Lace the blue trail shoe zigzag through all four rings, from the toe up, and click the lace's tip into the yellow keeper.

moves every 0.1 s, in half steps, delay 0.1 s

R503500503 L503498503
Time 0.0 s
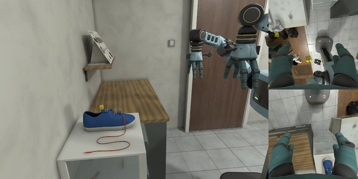C519 R588561489500600500493500400112t519434631i519566631m481566631r481434631e651528527 L597545398500600500506500600112t519566631i519434631m481434631r481566631e660526374

R503496503 L503496503
R503488503e497492497 L503488503e497490503
R503476500e499480499 L503478500e497478500
R503464500e497464500 L503464500e497464500
R504452502e497454500 L503452500e499454501
R503442503e496450496 L503440503e497446506
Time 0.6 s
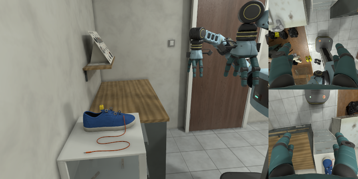C519 R588557489500600500493500400112t519434631i519566631m481566631r481434631e651525527 L597542398500600500506500600112t519566631i519434631m481434631r481566631e660523374

R503434503e496448493 L503432503e496442510
R503434503e496448493 L503432503e494442508
R503438500e497448494 L503438503e496444504
R503442500e497446497 L503444500e497446503
R503444500e497448497 L503444500e499446501
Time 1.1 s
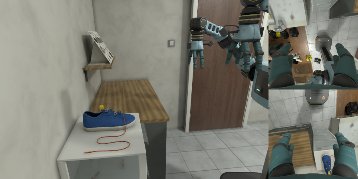C519 R588544489500600500493500400112t519434631i519566631m481566631r481434631e651514527 L597528398500600500506500600112t519566631i519434631m481434631r481566631e660511375

R503448503e499448499 L503446500e497446500
R503446503e499448499 L503446503e497446503
R503448503e497448500 L503448503e497448500
R503446503e499448499 L503446503e499446501
R504446502e497448497 L503444503e497446503
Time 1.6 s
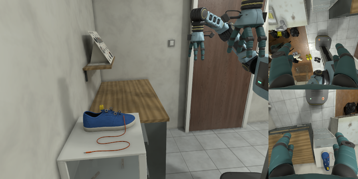C519 R588533489500600500493500400112t519434631i519566631m481566631r481434631e651503527 L597517398500600500506500600112t519566631i519434631m481434631r481566631e660500375

R503444500e497448497 L504444502e497446503
R503444500e497448497 L504444502e496446501
R503446503e497448500 L504446502e497446500
R503446503e497448500 L501446501e496446501
R503444503e497448500 L503444503e497446503
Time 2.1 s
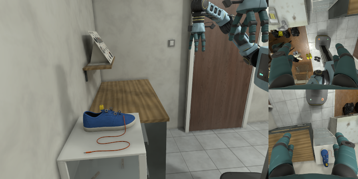C519 R588522489500600500493500400112t519434631i519566631m481566631r481434631e651491526 L598506398500600500506500600112t519566631i519434631m481434631r481566631e660488375

R504446502e497448497 L503444503e497446503
R504446502e499448499 L503446503e497446503
R504450502e497448500 L504450502e497448500
R503458503e498448504 L504456502e500450494
R503468503e498458504 L504468502e500460494
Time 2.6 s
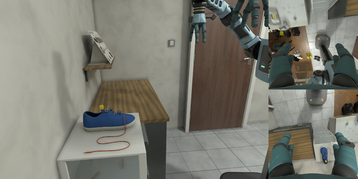C519 R588511489500600500493500400112t519434631i519566631m481566631r481434631e651480527 L597495398500600500506500600112t519566631i519434631m481434631r481566631e660477375

L501480501e497476497
hold
hold
hold
hold
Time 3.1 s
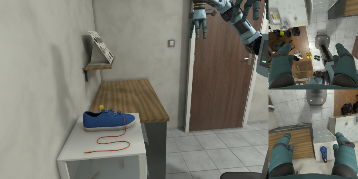C519 R588507489500600500494500400112t519434631i519566631m481566631r481434631e651474528 L597491398500600500506500600112t519566631i519434631m481434631r481566631e660472374

L506498503
hold
hold
hold
hold
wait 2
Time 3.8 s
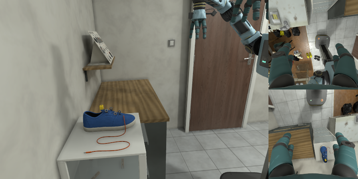C519 R588507489500600500493500400112t519434631i519566631m481566631r481434631e651474528 L597491398500600500506500600112t519566631i519434631m481434631r481566631e661472374

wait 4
R499510501499502501500t500509500i500491500m500491500r500509500 L506500489501496501500t500490500i500510500m500510500r500490500
R493524504499504501500t500512500i500488500m500488500r500512500e484516515 L510500476501492501500t500488500i500512500m500512500r500488500
R483548505497508503500t500511500i500489500m500489500r500511500e475528529 L517502454503484503500t500489500i500511500m500511500r500489500
R474568508497512506500t500511499i500490499m500490499r500510499e472534535 L521502433504476504500t500489500i500511500m500511500r500489500
R463594511496518507500t500511500i500489500m500489500r500511500e474534536 L527506407507466507500t500489499i500511500m500511500r500489500
R455616510494522508500t500511500i500489500m500489500r500511500e468544539 L532508386508458509500t500489494i500511496m500511496r500489496
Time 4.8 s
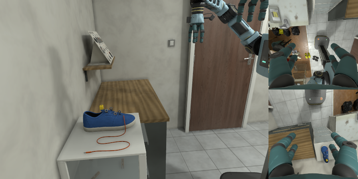C519 R585513490499600499490499401089t519448631i519553631m481553631r481447631e648477532 L599491391499600502498498600089t519552631i519447631m481447631r481553631e664473369

R447636512493524510500t500512500i500489500m500489500r500511500e462554539 L537510376508456509500t500488487i500511490m500511490r500489490
R443648513491526511500t500512500i500489500m500489500r500511500e463558533 L537514376508456509500t500484483i500515484m500515484r500485484e553530449
R442652514491526511500t500512500i500489500m500489500r500511500e464558523 L534518388508458506500t500487486i500515484m500515484r500485484e553520463
R445650514491526511500t500512500i500489500m500489500r500511500e467556515 L530524399508460503500t500490490i500512487m500512487r500488487e554512473
R453640512490526513500t500512500i500488500m500488500r500512500e470554512 L532540406510464502500t500492494i500508491m500508491r500492491e553514477
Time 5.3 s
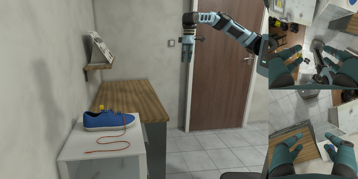C519 R574541492492600495473493404054t519467631i519537631m481537631r481463631e641488538 L605494367491599507469490594045t519529614i519468618m481468618r481532618e675480356

R462632509487524512500t500512500i500488500m500488500r500512500 L532558409514464500500t500491497i500508495m500508495r500492495e554516479
R476634501483524514500t500506500i500487500m500487500r500513500e478562529 L533572410517464498500t500490499i500509497m500509497r500491497e550526474
R489640494478524515500t500505500i500494500m500494500r500506500 L532578414518466496500t500495500i500510499m500510499r500490499e540538467
R499648487473524515500t500502500i500494500m500494500r500506500e485572542 L526580428518470496500t500495500i500505500m500505500r500495500
R503650486469524516500t500506499i500493498m500493498r500507498e488578542 L520578442516474496500i500505500m500505500r500495500
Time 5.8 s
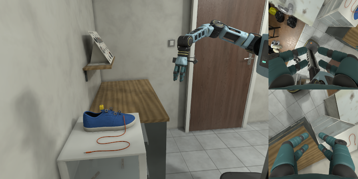C519 R565570492483598488457481412023t519481631i519521632m481521632r481479632e636499543 L611506347489598516445480581019t519516609i519481609m481481609r481519609e686485350

R507644485467524515500t500501500i500497500m500497500r500503500e489584538 L509584463516478493500t500497499i500504498m500504498r500496498
R512632486469522513500t500499500e494584534 L499590482516482493500t500499500i500502500m500502500r500498500
R520614483470520512500e498576530 L492600497517486492500
R530598482469518511500i500501500m500501500r500499500e506572535 L487604507519490490500i500500501m500500501r500500501
R546590478460518510500e516578548 L484600515517492489500
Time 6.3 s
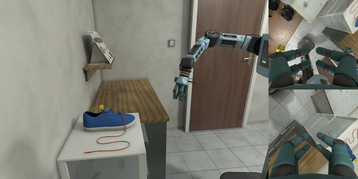C519 R566600488470591472446460426018t519483631i519517631m481517631r481483631e634516550 L612524339489596527432473569011t519513609i519486609m481486609r481514609e689496343

R564586474453520512500e526586556 L480594525516494490500e486524491
R577584471447520509500e538600560 L472586546511500492500e469536488
R586576468446516507500 L463580566509504492500
R585562471449514505500 L456578584506510492500
R584548478453510503500 L451574591506512492500
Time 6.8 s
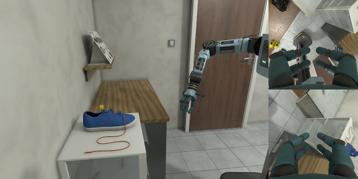C519 R578618482459576450441436451019t519482631i519518631m481518631r481483631e639534561 L607544346495593537429471564011t519513609i519486609m481486609r481514609e684504340

R592530484455508502500 L453566598503514494500
R605514485453504500500 L454554602499514496500
R615502484452502499500 L454542619493518498500
R616496486452498499500 L450532636489524500500
R609494487456498498500 L452526649484528504500
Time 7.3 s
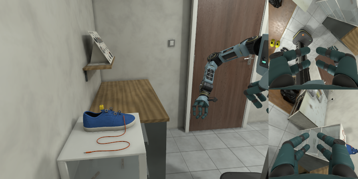C519 R598623476456556430439424478019t519482631i519518631m481518631r481482631e659557572 L597558366505593537434475571011t519513609i519486609m481486609r481514609e671502343

R596494488460498496500 L453520650480528505500
R581494489468498498500 L460510643476528509500
R565496490473498498500 L469500632470526512500e432454579
R548496493482498498500 L478494616470524515500e443470565
R534498495487498498500 L485490600471522514500e452486554
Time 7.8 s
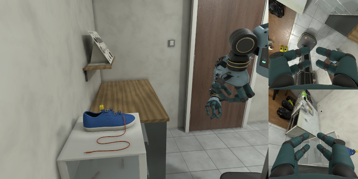C519 R617622474458536417438422498019t519482631i519518631m481518631r481482631e676565576 L587562394508598520450486585011t519513609i519486609m481486609r481514609e653490359

R520498498 L488490580476518512500e461496543
L490492565480516511500e467500535
R504498499499500501500 L493494548486512508500e474504525
L498494532490508507500e483504517
L500496517
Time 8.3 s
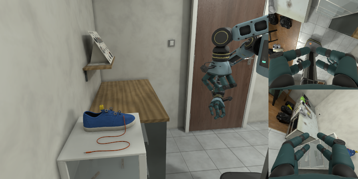C519 R621622473459532415437422502019t519482631i519518631m481518631r481482631e679566576 L584561411502600502462499593011t519513609i519486609m481486609r481514609e645488368

hold
hold
hold
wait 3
L506498500
R504500499
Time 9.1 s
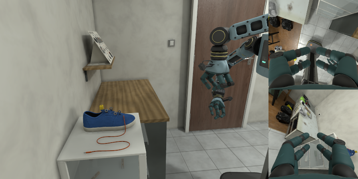C519 R621622473458531415437422502019t519482631i519518631m481518631r481482631e679566576 L583560413500600500464500593011t519513609i519486609m481486609r481514609e644488369

hold
hold
hold
hold
B504501498
B510504495
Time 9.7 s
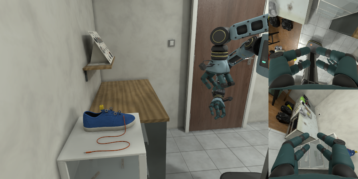C519 R621622473458531415437422502019t519482631i519518631m481518631r481482631e679566576 L584560413500600500464500593011t519513609i519486609m481486609r481514609e644488369

B518507492
B525510489
R496500498 B532513486
B538515484
B544517481
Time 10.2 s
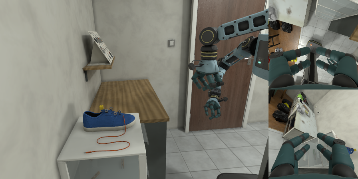C519 R611622472455531416438422504019t519482631i519518631m481518631r481482631e672566574 L571560414500600500467500594011t519513609i519486609m481486609r481514609e630488368

B548518479
B552519477
B555520476
B558522474
B559522474
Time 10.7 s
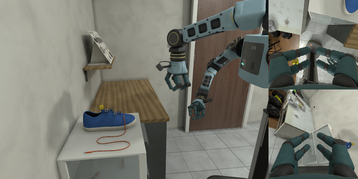C519 R584621473449531420438422509019t519482631i519518631m481518631r481482631e653566569 L540560417500600500475500597011t519513609i519486609m481486609r481514609e595488367

B559522474
B557522475
B556521476
B553520477
B549519478
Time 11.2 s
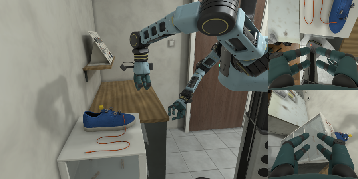C519 R553622475441531425439422515019t519482631i519518631m481518631r481482631e632566565 L504560425500600500484500599011t519513609i519486609m481486609r481514609e554488369

B545517480
B540515482
B534513485
B527511488
B520508491
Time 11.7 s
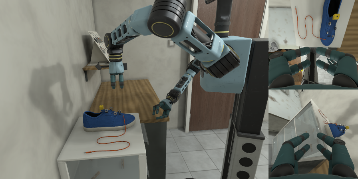C519 R530622480436531430440422519019t519482631i519518631m481518631r481482631e615566563 L477560433500600500491500600011t519513609i519486609m481486609r481514609e524488373

B512505494
B505502498
hold
hold
hold
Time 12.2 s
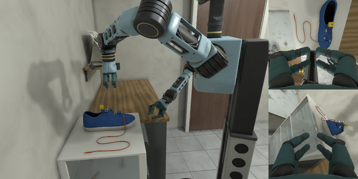C519 R525621481435531431441422520019t519482631i519518631m481518631r481482631e611566563 L471560435500600500493500600011t519513609i519486609m481486609r481514609e516488375

hold
hold
hold
hold
hold
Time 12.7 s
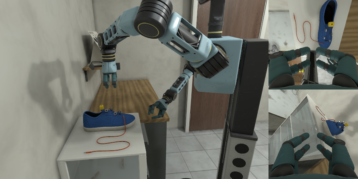C519 R525622481435531431441422520019t519482631i519518631m481518631r481482631e611566563 L471560435500600500493500600011t519513609i519486609m481486609r481514609e516488375

L501498499
L495494489500498503500
L484486471498492504500
L471474444500486508500
L458462416500480511500e526490461
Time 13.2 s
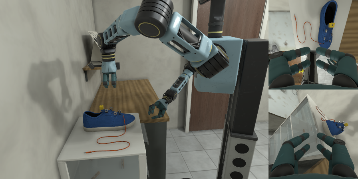C519 R525622481435531431441422520019t519482631i519518631m481518631r481482631e611566563 L470559434499600499492500600011t519513609i519486609m481486609r481514609e517488374

L450454387500474514500e538488450
L449446360501468516500e547488439
L451444336501462516500e555496428
L460448314504458516500e563508418
L473458301507456513500e567522414
